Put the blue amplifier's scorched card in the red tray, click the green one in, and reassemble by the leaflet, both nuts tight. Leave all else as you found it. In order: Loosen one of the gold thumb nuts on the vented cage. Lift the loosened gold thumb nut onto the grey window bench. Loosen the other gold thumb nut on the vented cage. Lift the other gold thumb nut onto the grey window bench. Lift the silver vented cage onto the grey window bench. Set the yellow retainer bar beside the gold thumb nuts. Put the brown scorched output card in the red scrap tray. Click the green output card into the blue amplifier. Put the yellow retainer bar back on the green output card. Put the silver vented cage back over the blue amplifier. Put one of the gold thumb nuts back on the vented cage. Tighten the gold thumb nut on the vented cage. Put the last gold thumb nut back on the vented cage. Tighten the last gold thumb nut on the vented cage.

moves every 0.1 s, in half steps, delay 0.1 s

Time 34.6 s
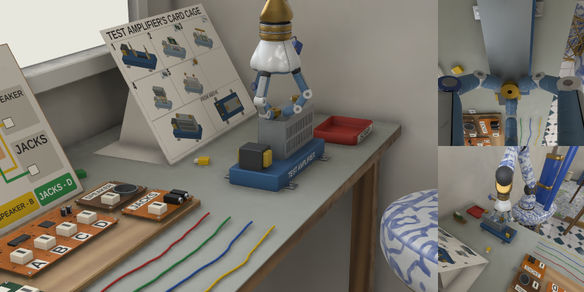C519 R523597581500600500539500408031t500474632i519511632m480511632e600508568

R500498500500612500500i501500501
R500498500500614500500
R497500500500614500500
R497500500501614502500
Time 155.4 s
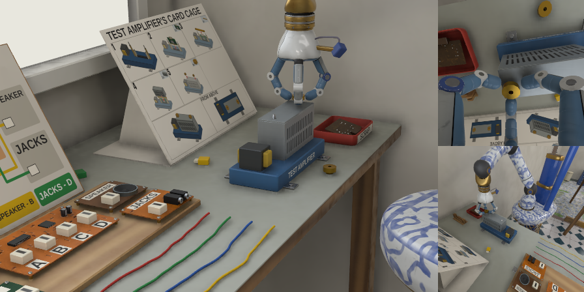C519 R537597608500600500408500461033t500476633i521512632m479512632e613516583

R502500499500378500500e519540544
R502500499500376500500
R501500502500378500500
R500500500502378499500e511546541
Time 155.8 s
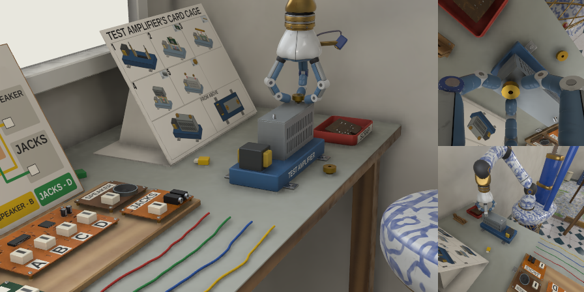C519 R538597608500600500485500401033t500476633i521512632m479512632e617524592

R500500500502376499500
R500502500499376498500
R502502499499386498500
R500500500500426500500
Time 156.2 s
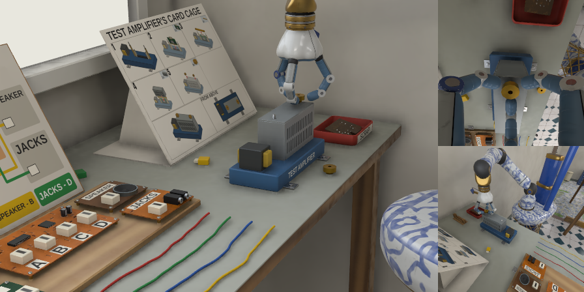C519 R538597608500600500567500426033t500476633i521512632m479512632e619533600

Re501514510
R500500500500496500500
hold
Rt500503500i498499500m502499500
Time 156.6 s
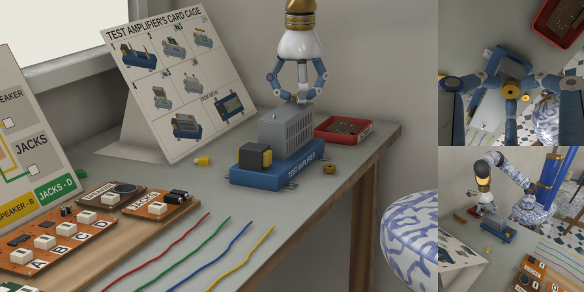C519 R538597608500600500587500451033t500476633i521512632m479512632e619537603

R503498497500502500500t500505500i496498500m504498500
R506500498500504500500t500505500i496498500
R504500499500504500500t500501500i496498500m504498500
R502500499500506500500t500499499i496498500m504497500
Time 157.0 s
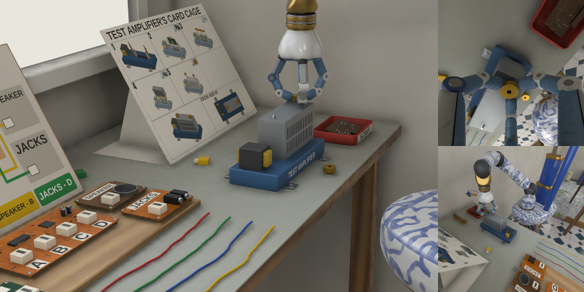C519 R538597608500600500587500450027t500478633i519511632m481511632e620537603

R502500499500506500500i496498500m504497500
R502500499500506500500i496498500m504497500
R503500500500510500500i496498500m499500500
R500500500500522500500t500503499i498499499m502499499
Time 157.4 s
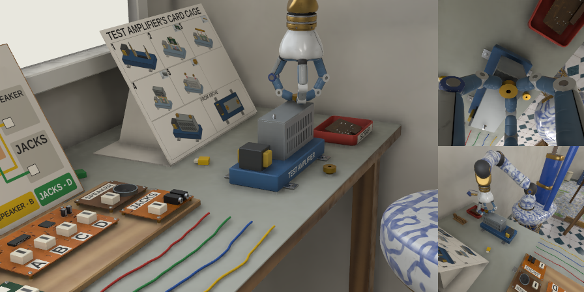C519 R538597608500600500585500447023t500476633i515509633m485509633e620536602

R499500498500560500500t500506497i495497496m506497495
R497500497500600500500t500508496i494497495m509495494
R497500497500618500500i492497495m509494494e490456467
R496498498500622500500i491497494m509493494
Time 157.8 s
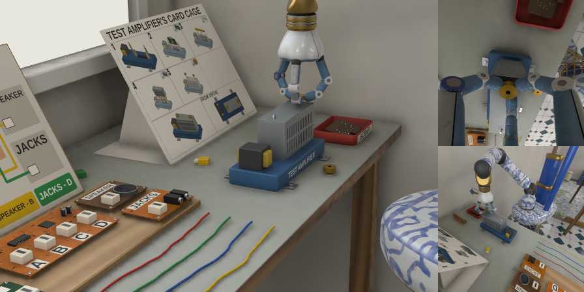C519 R538597607500600500556500417020t500478632i514507632m486509632e619531599

R494498500501624502500t500507497i490496494
R496498501501626502500i489496493m509492493e483458459
R497498503500626500500m509492494
R495498504498624501500t500507496
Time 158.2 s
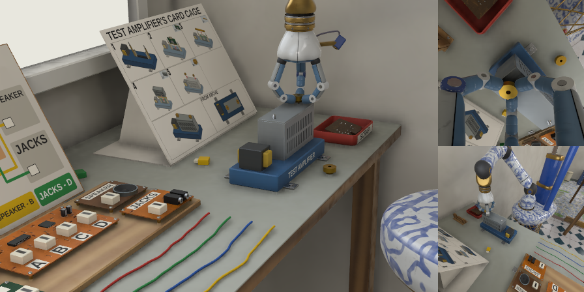C519 R537597607500600500471500404019t500479632i514507632m487509632e616522591

R495498504501622502500e479468460
R497498505501624502500
R498498507500622500500
R501498507500622500500
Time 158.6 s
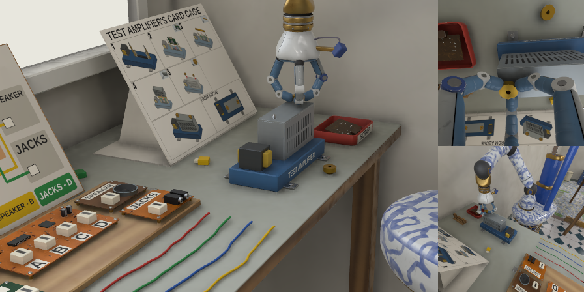C519 R537597607500600500412500453019t500479632i514507632m487509632e611515582

R502500506501622502500e480480467
R502498506501624502500i490495494m506491494
R505498506500622500500
R504500505500622500500
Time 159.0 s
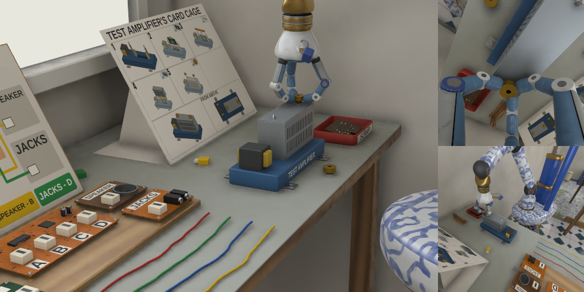C519 R536597608500600500408500539018t500479632i513508631m488509632e607511575

R505500503501624502500e486488475
R507498502501622502500
R507498502500624500500
R506500500500624500500
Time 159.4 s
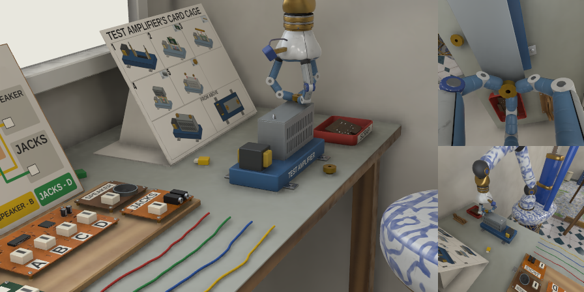C519 R537597609500600500472500596018t500478632i512508631m488508632e603508569

R507500499501622502500i493495495
R506500498501624502500e493492482
R505500496500622500500
R503500497500624500500
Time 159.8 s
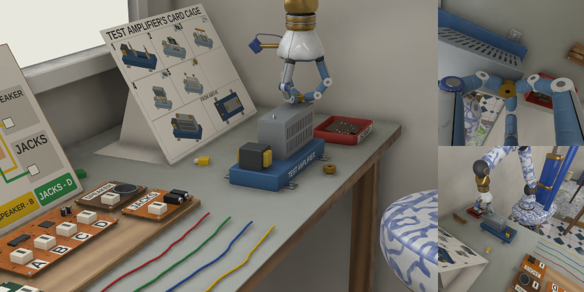C519 R538597609500600500567500574018t500478632i512508631m487508632e600506565

R502500496500622500500
R502498496500616500500
R502498499502574499500
R500500500502528499500
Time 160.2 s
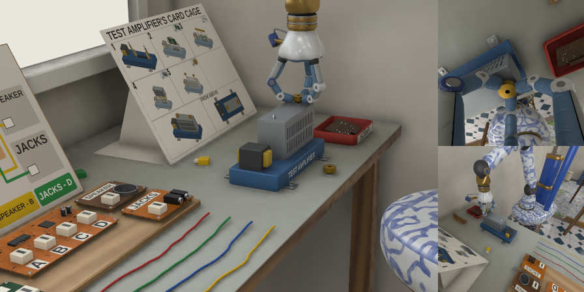C519 R539597608500600499600500497018t500478632i512508631m487508632e598505561

R500500500500504500500
Rt500509495i494494495m507492494
Rt500507497i495495497m505494496
R497498500500498500500t500502499i498498499m502498499
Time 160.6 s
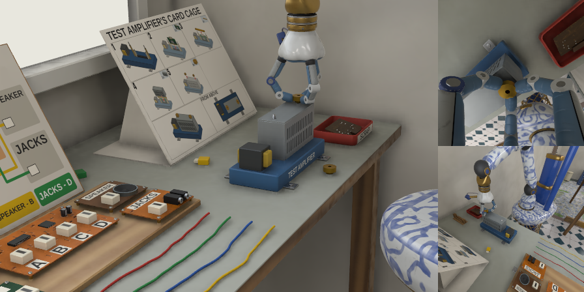C519 R539597608500600500599500484018t500478632i512508631m487508632e598505561

R494498500500494500500t500499500i500501500m499500500
R494500500500486500500t500498500i501501500m499500500
R496500501500470500500t500498500i501500499m499500499
R497500500500432500500t500497500i502500499m498500499e508504512
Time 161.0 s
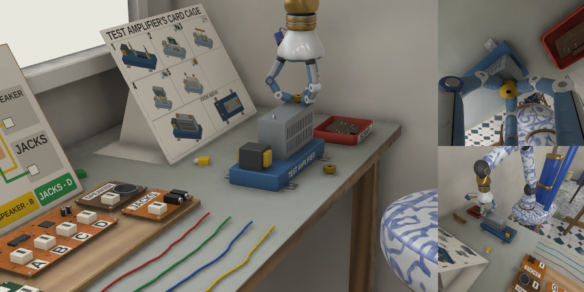C519 R538597608500600500600500491022t500476632i513510632m485509633e598505561

R498500501499396498500t500496500i506501499m495502499
R498500501499380498500t500499500i508501500m493504500
R497500500500378500500t500501500i507502500
R498500501500376500500i504501501m497502501e516504518
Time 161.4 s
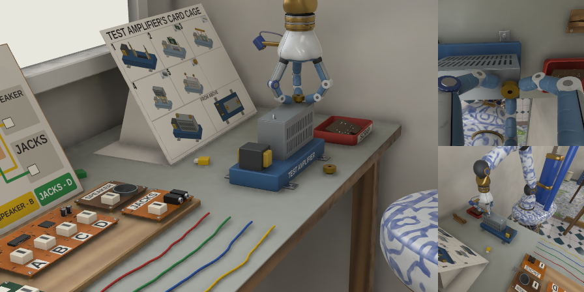C519 R538597608501600500580500560032t500473632i519511632m480511632e599506563

R498500501499376498500
R500500503499378498500t500501500
R500500500500378500500
R500500500500376500500e520508523
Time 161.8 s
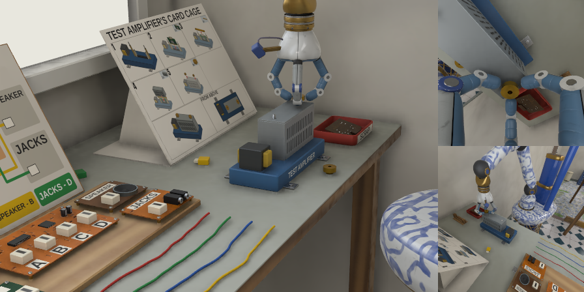C519 R537597609501600500504500600034t500475632i522512632m478513633e602507567

R499500498499376498500
R500500500499378498500
R499500498499378498500
R500500500499376498500e523518536
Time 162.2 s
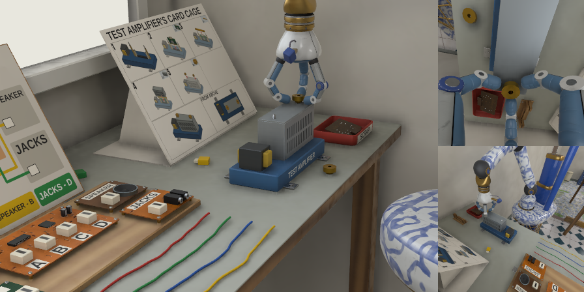C519 R537597608500600500432500574034t500476632i522512632m478513633e605509571

R500500500499376498500
R500500500500378500500
R499500498500378500500e524526540
R499500498499378498500
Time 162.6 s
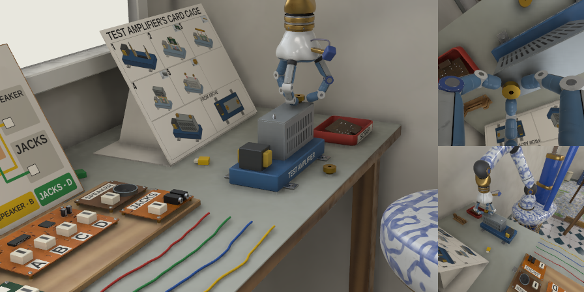C519 R537597608500600500402500482034t500476632i522512632m478513633e610512578

R500500500499378498500
R502500499499376498500e522536544
R502500499500376500500
R500500500500378500500
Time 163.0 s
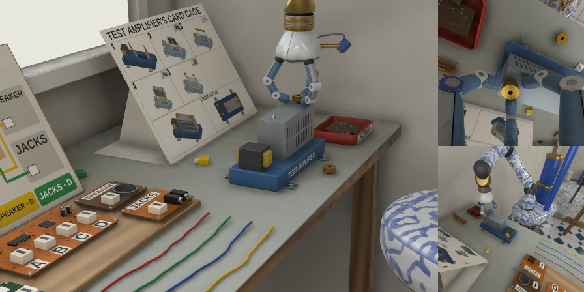C519 R537597608500600500452500412034t500476632i522512632m478513633e615519588

R502500499500376500500e515546542
R502500499499376498500
R501500502500378500500
R500500500502378499500e507546536
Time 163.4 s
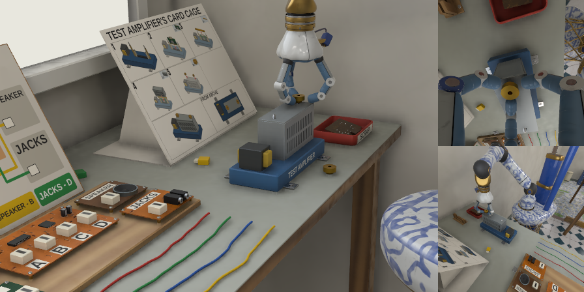C519 R538597608500600499539499408034t500476632i522512632m478513633e618529596

R501500502502384499500
R500500500500428500500
R500500500500472500500
hold
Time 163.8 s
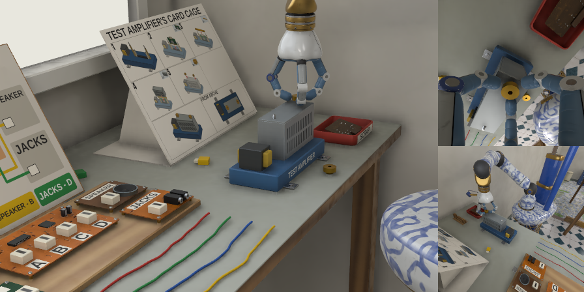C519 R538597608500600500586500450034t500476632i522512632m478513633e619537602

hold
R503500497500504500500t500502500i498499500m503498500
R505500496t500505500i496498500m505497500
R503500497500504500500i496498500
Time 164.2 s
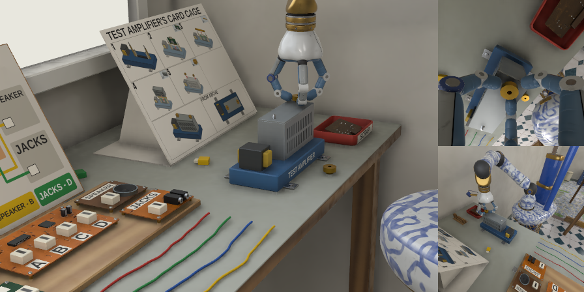C519 R538597608500600500587500451032t500476632i521512632m479512633e619537602

R502500499500506500500t500499500i496498500m505497500
R502500499500506500500i496498500m505497500
R502500499500506500500i496498500m505497500
R500500500500510500500i496498500m500500499
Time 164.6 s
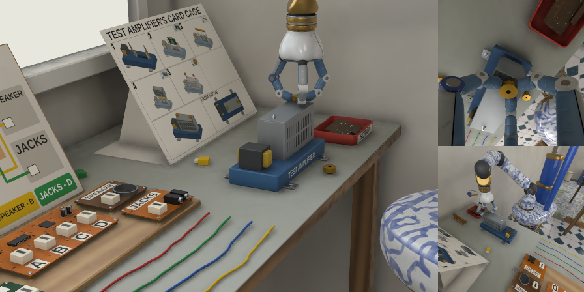C519 R538597608500600500585500448025t500476633i517510632m484509633e620536602

R500500500500524500500i496498500
R499500498500560500500t500502500i499500500m502499499
R497500497500598500500t500505498i496498497m507496497e493466474
R495498497500620500500t500507497i493496495m510494495
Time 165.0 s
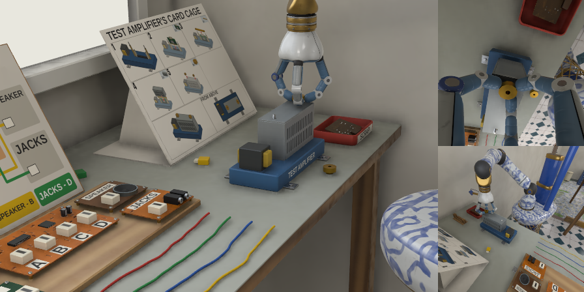C519 R538598607501600500565500424023t500476633i514508633m485509633e620533600

R496498498498624501500t500507496i491495493m510494493
R496498501501622502500t500508496i491495493m509493493
R496498501501622502500e483460462
R497496503501622502500i491495494m508492494
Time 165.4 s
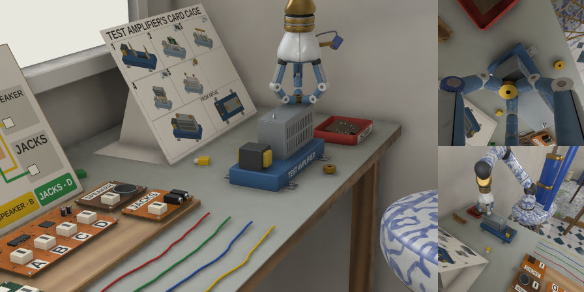C519 R537598607501600500482500402018t500478632i513508631m489509632e617524592

R497496503498624501500
R497498503500624500500
R498498504500622500500e477470461
R500496506501624502500
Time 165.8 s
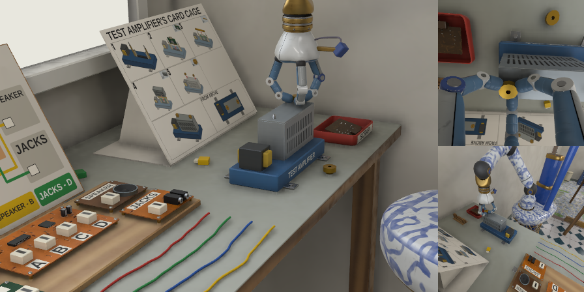C519 R536598608501600500412500453018t500479632i513508632m488509632e612516584

R500498506501622502500
R501498504500622500500e480480467
R503498503500624500500
R504498505501624502500
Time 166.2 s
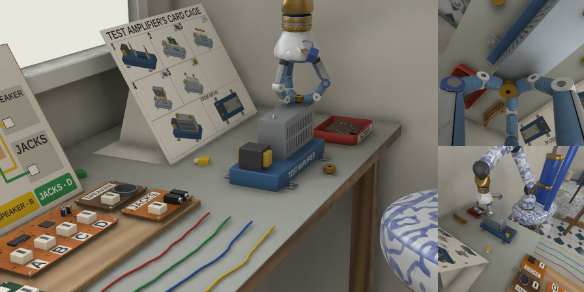C519 R536598608501600500404501529018t500478632i513508632m489509632e607511576

R504496502501624502500e485488473
R504496502501624502500
R504498502500622500500
R506498500500622500500
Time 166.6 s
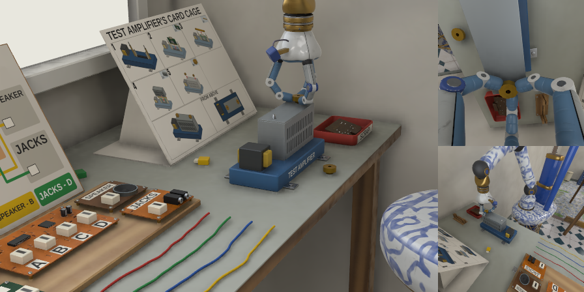C519 R537598609500600500462500593018t500478632i513508632m489509632e604509570

R506498500501622502500i492494494m508491492
R506496498501622502500
R505498496501624502500e493494482
R502496496500622500500
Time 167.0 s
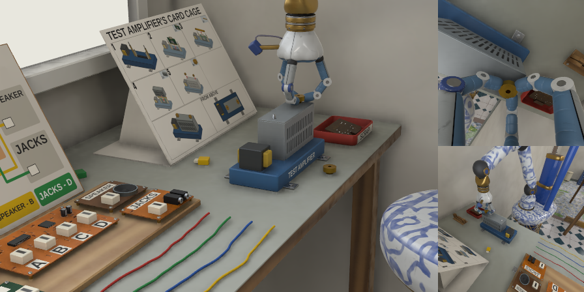C519 R538598609500600500558500581018t500478632i513507632m489508632e600507565

R502496496500622500500
R500498494502624499500
R500496494503616500500
R500496497500574500500
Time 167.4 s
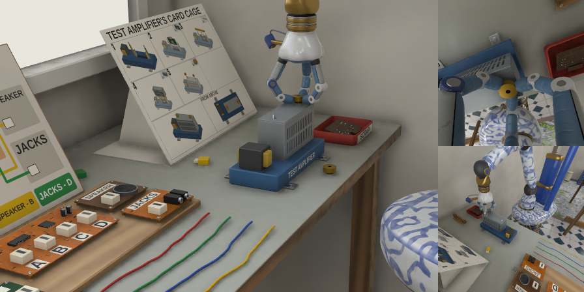C519 R538598608500600500599500517018t500478632i513507632m489508632e598506562

R500496500500528500500t500508495i492495495m507491493
R500498500t500507496i493496496m505492495
Rt500506496i495497496m504493495
Rt500505497i495497497m504494496
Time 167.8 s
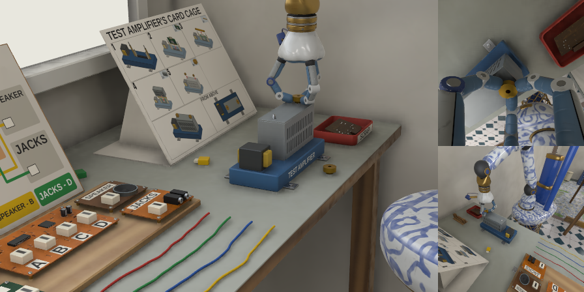C519 R538598608500600500599500484018t500478632i513507632m488508632e598505560

R497496500500498500500t500502499i498499499m502498499
R494496500500494500500t500499500i501500500m500501500
R494498500500486500500m499500500
R497498500500470500500t500498500i501500499m499500499
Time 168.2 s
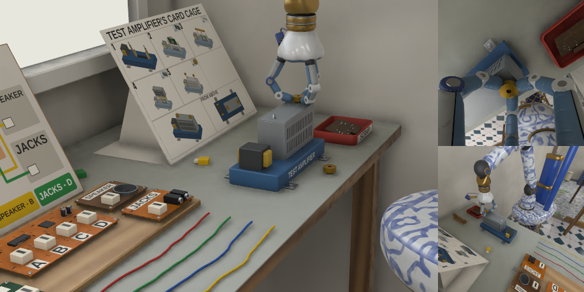C519 R538597608500600500599500487021t500477632i514509633m487510633e597505561

R498500501500434500500t500497500i502500499m498500499e508502512
R498500501499398498500t500495500i506502499m494502499
R498500501499380498500t500498500i507502499m492503499
R498500501500376500500t500501500m492503499
